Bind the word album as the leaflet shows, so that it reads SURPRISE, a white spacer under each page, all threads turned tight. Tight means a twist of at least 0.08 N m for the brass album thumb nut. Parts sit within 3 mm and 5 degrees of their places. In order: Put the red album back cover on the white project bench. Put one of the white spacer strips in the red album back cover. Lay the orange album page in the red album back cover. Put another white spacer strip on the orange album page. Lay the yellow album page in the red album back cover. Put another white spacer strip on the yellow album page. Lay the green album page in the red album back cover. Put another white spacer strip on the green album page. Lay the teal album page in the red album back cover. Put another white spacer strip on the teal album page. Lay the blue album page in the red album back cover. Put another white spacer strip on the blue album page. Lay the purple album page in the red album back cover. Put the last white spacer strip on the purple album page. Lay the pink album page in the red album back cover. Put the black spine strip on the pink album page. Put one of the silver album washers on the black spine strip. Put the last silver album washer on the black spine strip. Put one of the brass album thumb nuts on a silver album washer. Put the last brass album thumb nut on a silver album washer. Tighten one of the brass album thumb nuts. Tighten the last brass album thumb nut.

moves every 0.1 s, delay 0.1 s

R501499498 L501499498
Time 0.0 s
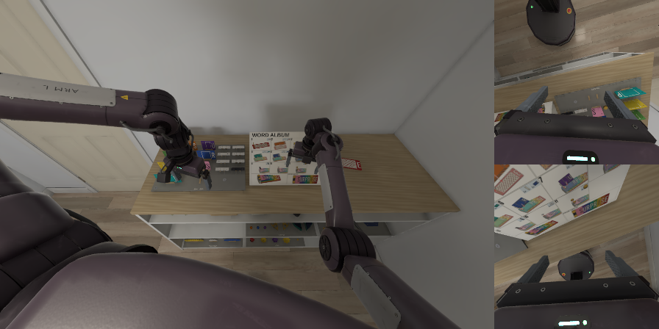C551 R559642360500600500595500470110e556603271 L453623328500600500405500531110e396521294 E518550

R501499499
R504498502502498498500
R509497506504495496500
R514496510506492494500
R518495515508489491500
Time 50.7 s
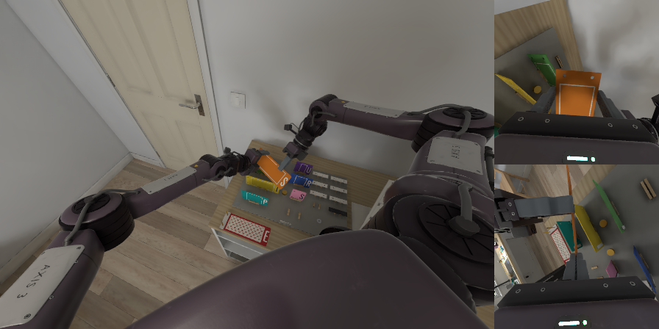C552 R535640354452583471561555556001e602555311 L518644370561555556548417530079e429579275 E474552

L499499498500500500490
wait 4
L498499498
hold
R500499499
hold
hold
R500499498500501500531
hold
hold
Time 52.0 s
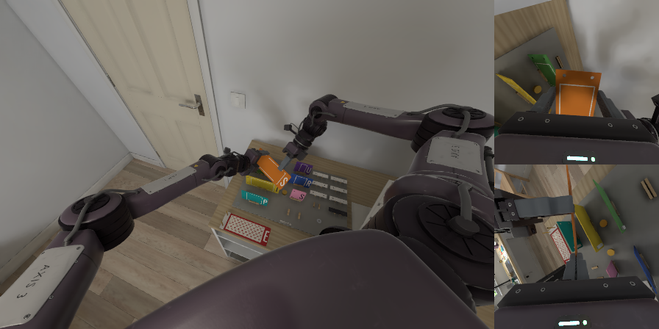C552 R535640354452583471561556556001e601555312 L518644370561555556548417530079e429579275 E474552

hold
hold
hold
hold
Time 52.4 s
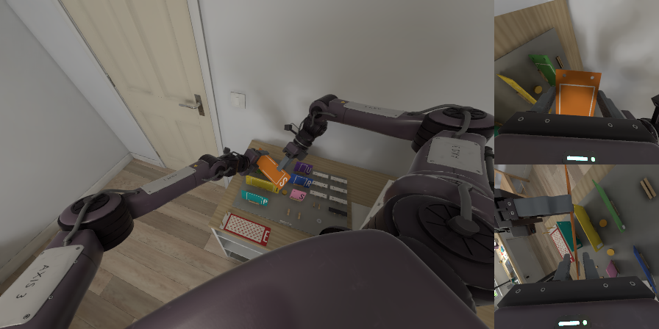C552 R535640354452583471562555556031e602555311 L517644370561555556548417530079e429579275 E474552

hold
R501497499
R508488502501499499500
R517482504501498498500 L499498497
R534497498503494493500 L494497489498499501500
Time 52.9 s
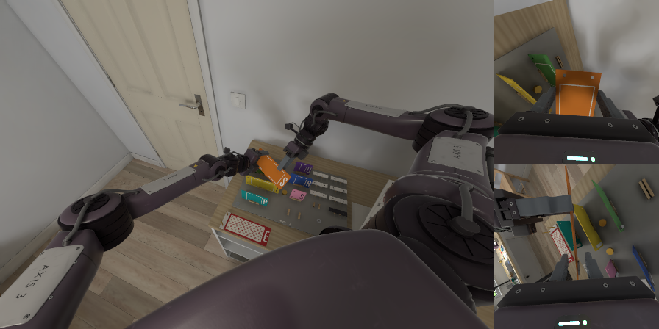C552 R536638354453583471562555557032e602554311 L517644370561555556548417530079e429579275 E474552

R550517490505488487500 L487497480495497503500
R557529486506485483500 L485504470490494506500
R557533484507485482500 L485514462485491509500
R558534484507485482500 L485518458483490511500
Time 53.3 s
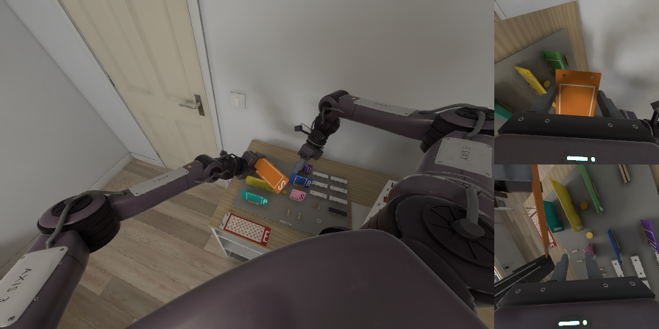C552 R556643353472591471560540569032e604553309 L513645362556563554550422539079e422577273 E474552

R559533485507485482500 L485519457482489511500
R558533486507484482500 L485519456482489511500e506497504
R557533487507484483500 L485519455482489512500
R555533487507486483500 L484519455481488512500
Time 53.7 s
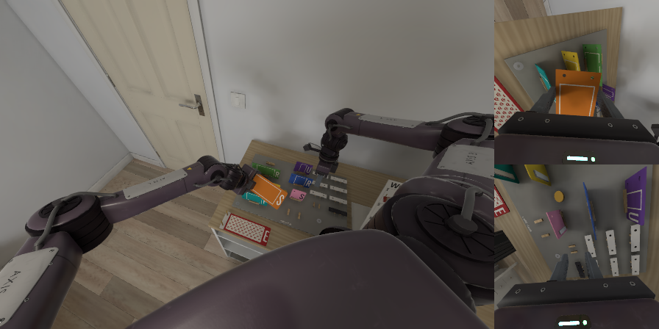C552 R582659347503598478549518585032e608555304 L507653344536583543552444565079e420576273 E474552

R549532488506487485500 L484519454481488511500
R531528492504491490500 L484518454482489511500
R514522496503496495500 L484517454482489512500
R503513498e493502509 L482518457482489511500e521503505
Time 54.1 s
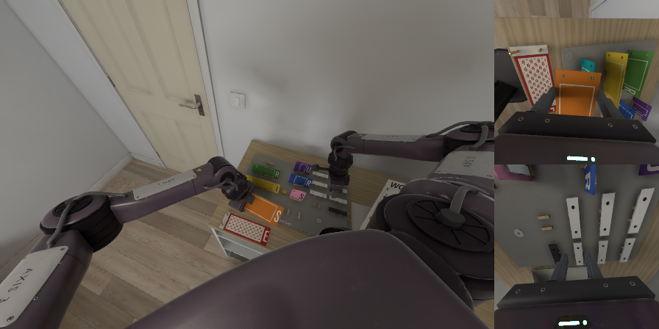C552 R602673343526596488535502594032e609556302 L500661325516596523546473585079e424578274 E474552

R500506498e495500507 L481518462483490510500e517496506
L480516478489494507500e509491506
L482512493495497503500e502491504
L488507499e499494502
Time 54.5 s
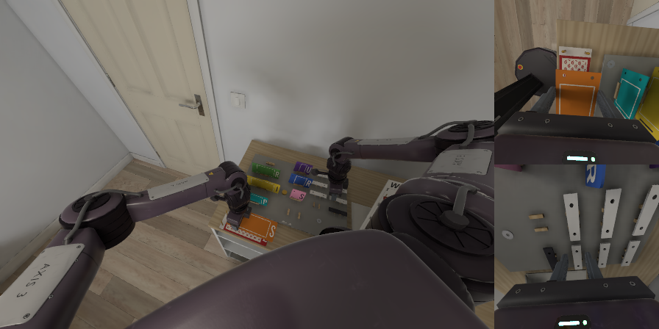C552 R603677343527596490534500594032e608557304 L492669311500600502536498593079e430578276 E474552

L494503500
hold
R500499499
L500499498
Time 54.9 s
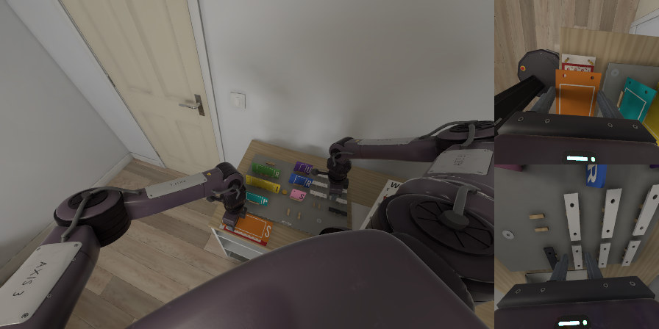C552 R603677343527596490534500594032e609557304 L489671311500600500535500594079e429576277 E474552

hold
hold
hold
R498498499
hold
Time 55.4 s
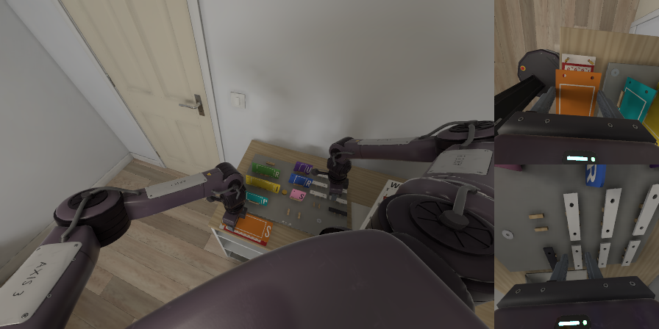C552 R603677343527596490534500594032e608557304 L489671311499600500535500594079e429576277 E474552

hold
R499499499
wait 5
R500505498 L493500501
R501511498500500499500 L487502503
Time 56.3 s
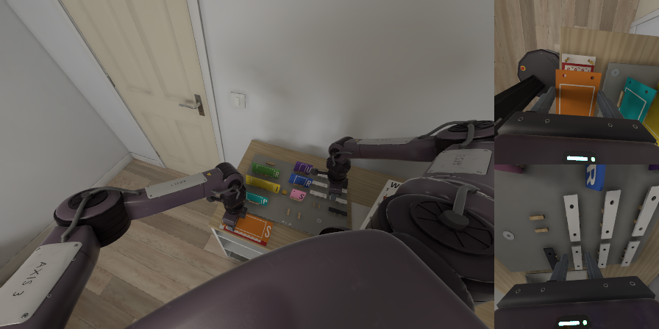C552 R603677343527596490534500594032e608557304 L489671311499600500535500594079e429576277 E474552

R501513499 L486504503
R500512499 L489504503500501499500
R500507499 L494502501
hold
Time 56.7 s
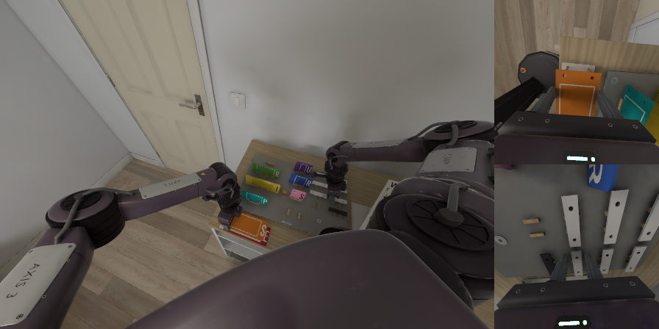C552 R603682343528595490534500594032e606559307 L484673313500600500535500594079e426576276 E474552

hold
hold
hold
R499498499500500500468 L499503499
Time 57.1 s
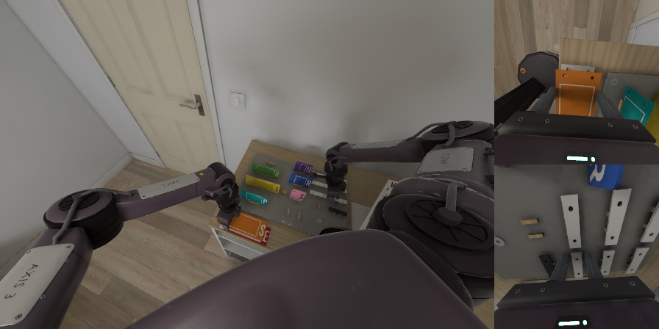C552 R603683343528595490534500594032e605559307 L483673313500600500535500594079e425576276 E474552

L499506499500499500500
L500507498
R500499498 L500508498
L499514499
